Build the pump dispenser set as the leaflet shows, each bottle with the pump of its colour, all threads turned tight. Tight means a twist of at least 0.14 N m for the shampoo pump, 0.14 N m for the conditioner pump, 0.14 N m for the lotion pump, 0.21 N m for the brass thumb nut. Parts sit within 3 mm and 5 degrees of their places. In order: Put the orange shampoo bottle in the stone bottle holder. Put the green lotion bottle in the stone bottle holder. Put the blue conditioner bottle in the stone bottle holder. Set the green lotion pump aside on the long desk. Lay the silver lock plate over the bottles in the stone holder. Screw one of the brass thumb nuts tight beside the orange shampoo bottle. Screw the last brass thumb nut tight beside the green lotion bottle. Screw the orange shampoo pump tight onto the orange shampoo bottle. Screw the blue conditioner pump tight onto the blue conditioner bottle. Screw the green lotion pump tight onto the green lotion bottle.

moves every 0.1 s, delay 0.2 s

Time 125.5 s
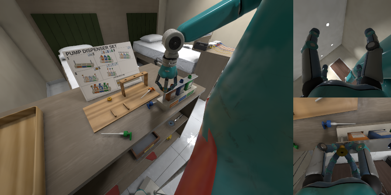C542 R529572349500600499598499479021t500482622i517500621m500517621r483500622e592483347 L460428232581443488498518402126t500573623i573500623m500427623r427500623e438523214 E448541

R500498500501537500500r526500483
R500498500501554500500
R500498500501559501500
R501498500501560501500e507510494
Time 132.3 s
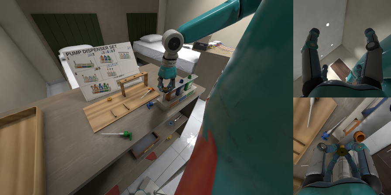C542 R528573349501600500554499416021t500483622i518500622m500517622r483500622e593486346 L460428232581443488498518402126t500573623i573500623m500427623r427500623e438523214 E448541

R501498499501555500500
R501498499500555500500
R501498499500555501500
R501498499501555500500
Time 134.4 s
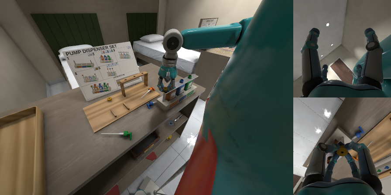C542 R529572350500600500444500583023t500483622i518500622m500519622r482500622e598506334 L460428232581443488498518402126t500573623i573500623m500427623r427500623e438523214 E448541

Rt500496500i503500500m500502500r498500500
Rt500498500
hold
Rt500499500i502500500m500502500r498500500
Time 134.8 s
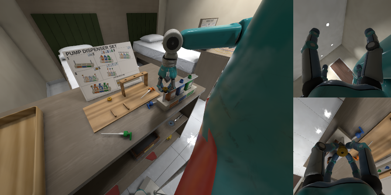C542 R529572349501600500444501583030t500479622i521500622m500522623r479500623e598506334 L460428232581443488498518402126t500573623i573500623m500427623r427500623e438523214 E448541

Rt500497501i503500500m500503500r497500500
Ri503500501r497500500
Rt500497501
Ri502500501r498500501
R500497500
R498488500500499500500
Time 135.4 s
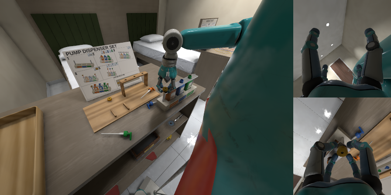C542 R528572349500600500444501583036t500476623i525500623m500525623r476500623e598506334 L460428232581443488498518402126t500573623i573500623m500427623r427500623e438523214 E448541

R491479501500496500500t500497500i502500500m500503500r498500500
R475478503500490500500i502500500
R458481506500484500500m500502500
R447486507500480500500
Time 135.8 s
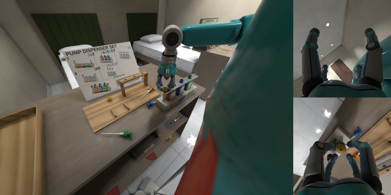C542 R525567350501600500440500580040t500473623i526500623m500526623r474500623e594505337 L460428232581443488498518402126t500573623i573500623m500427623r427500623e438523214 E448541

R443490508500478500500
R442492508500478500500
R442491507500477500500
R442491507500477500500
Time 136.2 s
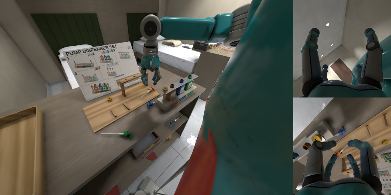C542 R506562353500600500422500562042t500472623i527500623m500528623r473500623e578508342 L460428232581443488498518402126t500573623i573500623m500427623r427500623e438523214 E448541

R442492508500478500500
R441492508500478501500
R442491508500477501500
R442491507500477500500
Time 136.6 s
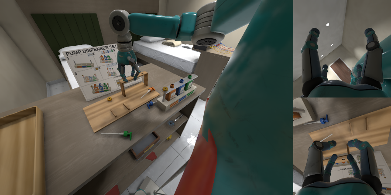C542 R477559357501600500404501529042t500472623i527500623m500528623r473500623e546506345 L460428232581443488498518402126t500573623i573500623m500427623r427500623e438523214 E448541

R444491507500478500500
R451492506500481501500
R461494505501485501500
R479496503501491500500
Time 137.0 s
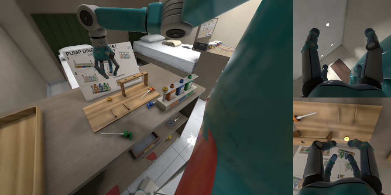C542 R455556359501600500400501499042t500472623i527500623m500528623r473500623e525500342 L460428232581443488498518402126t500573623i573500623m500427623r427500623e438523214 E448541

hold
hold
hold
R501499500
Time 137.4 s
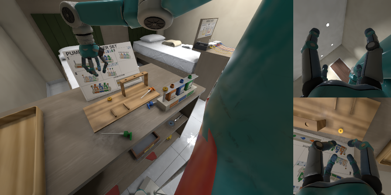C542 R444555361501600500401501484042t500472623i527500623m500528623r473500623e512495337 L460428232581443488498518402126t500573623i573500623m500427623r427500623e438523214 E448541

hold
R500500499 L501500499
R501505499e500509498 L501505499e502507501
R501512499e500518498 L501512499e502514502
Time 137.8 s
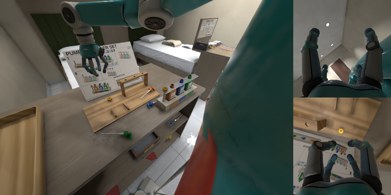C542 R444555361501600500401501485042t500472623i527500623m500528623r473500623e512495337 L460428232581443488498518402126t500573623i573500623m500427623r427500623e438523214 E448541

R501519500e500525497 L501519499e502520501
R500523500e499527496 L501523500e504523500
R501525499e499527496 L501525499e504524499
R501522499e499524498 L501522499e502523499
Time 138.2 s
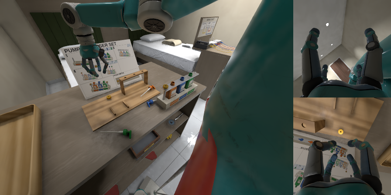C542 R444555361500600500401500485042t500472623i527500623m500528623r473500623e512496336 L460429232581443488498518402126t500573623i573500623m500427623r427500623e439523214 E448541

R501519500e500523499 L501519499e501521500
R501518500e500523499 L501519500e501520501
R501519499e500523499 L501519499e501521501
R500519499e500523499 L501519499e501521501
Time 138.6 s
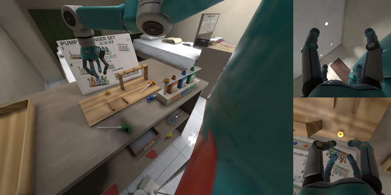C542 R444557361500600500401500485042t500472623i527500623m500528623r473500623e512498335 L460430232581443488498518402126t500573623i573500623m500427623r427500623e440524214 E448541

R500519499e499524499 L501519499e500521501
R501519499e500524499 L501519499e500521501
R501519499e500524499 L501519499e500521501
R500518499e500523499 L501519499e501521501
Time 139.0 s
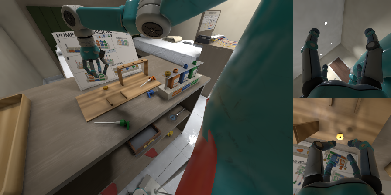C542 R444556361500600500401500485042t500472623i527500623m500528623r473500623e512499334 L460430232581443488498518402126t500573623i573500623m500427623r427500623e441524214 E448541

R500515499e500522500 L501516499e499519503
R501510500e500519501 L501510499e497514504
Re500511500
hold
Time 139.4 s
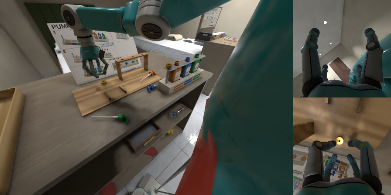C542 R444556361500600500401500485042t500472623i527500623m500528623r473500623e512500334 L460429232581443488498518402126t500573623i573500623m500427623r427500623e441523215 E448541

hold
hold
L501500500
R501501500i499500500m500499500r501500500
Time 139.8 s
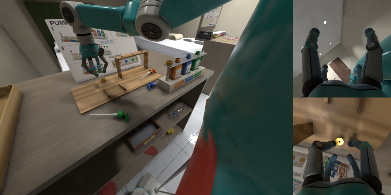C542 R444554361500600500401500485042t500472623i527500623m500528623r473500623e512500334 L460428232581443488498518402126t500573623i573500623m500427623r427500623e440522216 E448541

R503507500t500504499i493500498m500494498r507500498
R504514501499500500500t500499500i499500500m500500501r501500500
R505517502t500503500i495500499m500496499r505500499
R504516502t500500501i503500501m500502501r497500501
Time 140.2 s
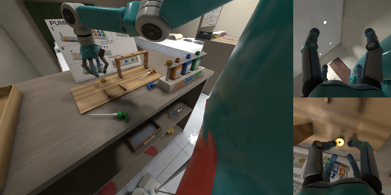C542 R445556361500600500401500485040t500473623i526500623m500526623r474500623e512501334 L460428232581443488498518402126t500573623i573500623m500427623r427500623e440523216 E448541

R503515501
R501512500
R501509499
R501506499
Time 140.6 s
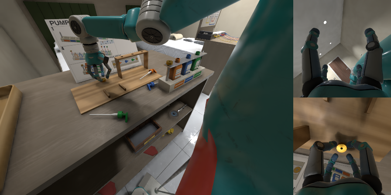C542 R446564362500600499401500485038t500474623i525500623m500526623r475500623e512503332 L460428232581443488498518402126t500573623i573500623m500427623r427500623e440523216 E448541

hold
hold
Rt500505500i494500500m500495500r505500500
Rt500507500i493500500m500493500r507500500
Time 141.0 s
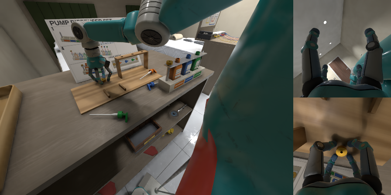C542 R446567362500600500401500485040t500474623i527500623m500526623r473500623e511504332 L460428232581443488498518402126t500573623i573500623m500427623r427500623e440523216 E448541

Rt500507497i489500496m500490496r511500496
Rt500515493i479500490m500479490r522500490
Rt500521488i471500482m500471482r529500482
Rr528500483
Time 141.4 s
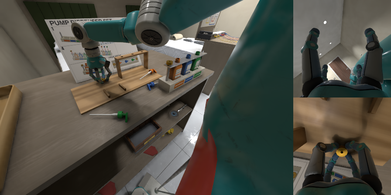C542 R446567362500600500401500485025t500481622i518500622m500519621r481500622e511504332 L460428232581443488498518402126t500573623i573500623m500427623r427500623e440523216 E448541

hold
R500498500m500474485
hold
hold
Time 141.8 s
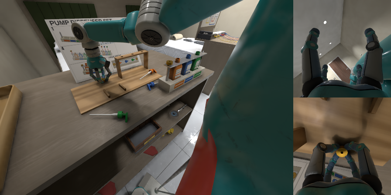C542 R446567362500600499401500485021t500483621i517500621m500517621r483500621e511504332 L460428232581443488498518402126t500573623i573500623m500427623r427500623e440523216 E448541

hold
R501496499 L501496499
R500490499e500494498 L501490499e501492500
R501482500e499486497 L501483499e502484500
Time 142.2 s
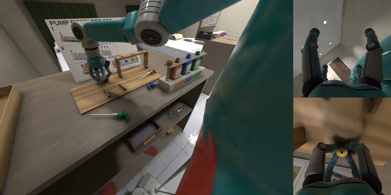C542 R446567362500600499401500485021t500483621i517500621m500517621r483500621e511503331 L460428232581443488498518402126t500573623i573500623m500427623r427500623e440523216 E448541

R501475499e500481497 L502476498e501478501
R501473499e501481498 L502473499e499476502
R500477499e500481498 L501477500e500479501
R501480499e499482498 L500481500e501481499
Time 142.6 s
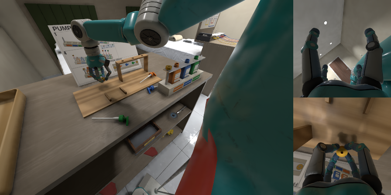C542 R446565362500600500401500485021t500483621i517500621m500517621r483500621e511505331 L460426232581443488498518402126t500573623i573500623m500427623r427500623e440523216 E448541

R501480500e499481498 L500481499e502481499
R501478500e499481498 L501479498e501480500
R500479499e499481498 L501479499e501481499
R501480499e500482498 L501480499e501481499
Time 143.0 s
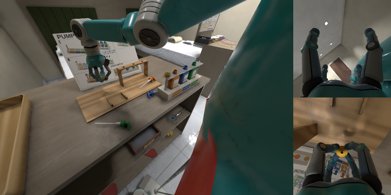C542 R446565362500600500401500485021t500483621i517500621m500517621r483500621e511505330 L460426232581443488498518402126t500573623i573500623m500427623r427500623e440522217 E448541

R501480499e499482498 L501480499e501481499
R501483499e498481497 L501483499e503483498
R501490499e497486496 L501490499e504489497
hold
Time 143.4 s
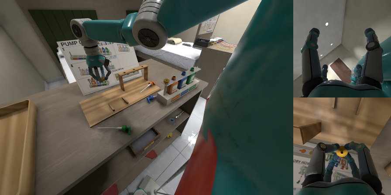C542 R446565362500600500401500485021t500483621i517500621m500517621r483500621e510506329 L460427232581443488498518402126t500573623i573500623m500427623r427500623e440522217 E448541

Rm500474483
R500498500
hold
hold
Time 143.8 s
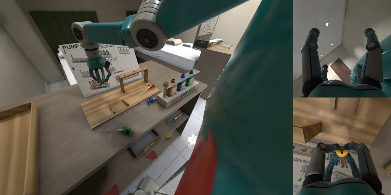C542 R446567362500600499401500485021t500483621i517500621m500517621r483500621e510505328 L460428232581443488498518402126t500573623i573500623m500427623r427500623e441523216 E448541

R503492500
R507483501500498500500
R520480504500493500500
R536483507500488500500
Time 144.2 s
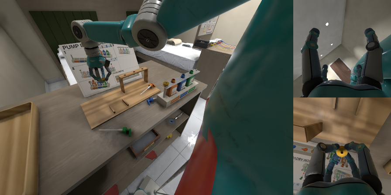C542 R447565362500600500401500485021t500483621i517500621m500517621r483500621e510505329 L460428232581443488498518402126t500573623i573500623m500427623r427500623e441522216 E448541

R549489509500484500500
R554492510500481500500
R556494510499480500500
R557495510499480500500
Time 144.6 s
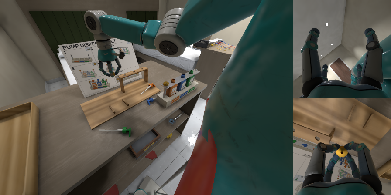C542 R466559366500600500407500462021t500483621i517500621m500517621r483500621e531513336 L460428232581443488498518402126t500573623i573500623m500427623r427500623e441522216 E448541

R557495511500481500500
R556495511500481500500
R556494511500480500500
R556495511499480500500
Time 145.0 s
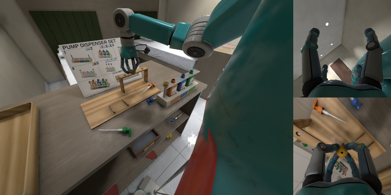C542 R487558370500600500420500440021t500483621i517500621m500517621r483500621e549515340 L460428232581443488498518402126t500573623i573500623m500427623r427500623e441522216 E448541

R556495511499481500500
R556495511500481500500
R556494511500481500500
R557495510500480500500
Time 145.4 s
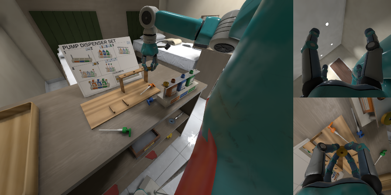C542 R511557375499600500441500419021t500483621i517500621m500517621r483500621e572512341 L460428232581443488498518402126t500573623i573500623m500427623r427500623e441522216 E448541

R556495510500480500500e543482490
R557495511500480499500e540480489
R556495511500481499500e537479488
R556495511500481500500e534479487
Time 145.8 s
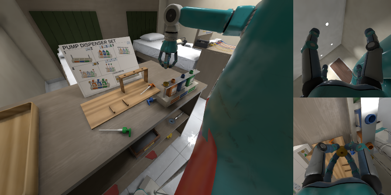C542 R535555380499600500467500406021t500483621i517500621m500517621r483500621e592504339 L460428232581443488498518402126t500573623i573500623m500427623r427500623e441523216 E448541

R556495511500480500500e531480486
R557495511500480500500
R554496510500481500500
R550497509500482499500
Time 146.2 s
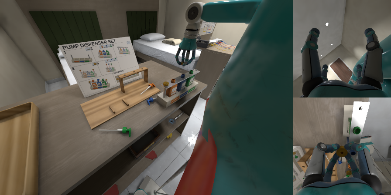C542 R559553385499600500495500400021t500483621i517500621m500517621r483500621e607495333 L460428232581443488498518402126t500573623i573500623m500427623r427500623e441522216 E448541

R539501507500486499500
R525506505500491500500
R513507502500495500500
R507504501
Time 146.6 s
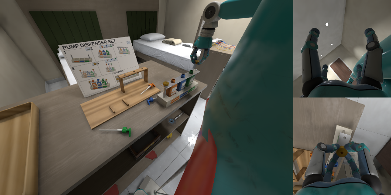C542 R578554389500600500518500402021t500483621i517500621m500517621r483500621e615489328 L460428232581443488498518402126t500573623i573500623m500427623r427500623e441522216 E448541

hold
Ri474499485r527499483
hold
hold
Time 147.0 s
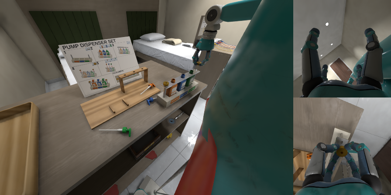C542 R581556390500600500521500402021t500483621i517500621m500517621r483500621e616489328 L460428232581443488498518402126t500573623i573500623m500427623r427500623e441522216 E448541

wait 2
Ri474499483m501473482r527499483
hold
R500499499500499500500
R501499500
R501504501
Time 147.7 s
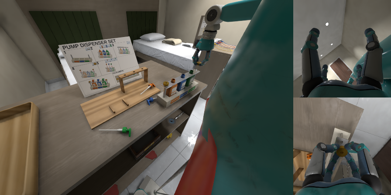C542 R581556390500600500521500402021t500483621i517500622m500517621r483500621e616489328 L460428232581443488498518402126t500573623i573500623m500427623r427500623e441522216 E448541

R501509502
R501510502
R501507501
R501505500
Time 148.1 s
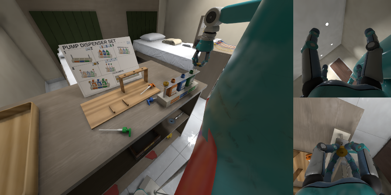C542 R581558390500600500522500402021t500483621i517500622m500517621r483500621e615490328 L460428232581443488498518402126t500573623i573500623m500427623r427500623e441522216 E448541

R501503500
hold
hold
hold
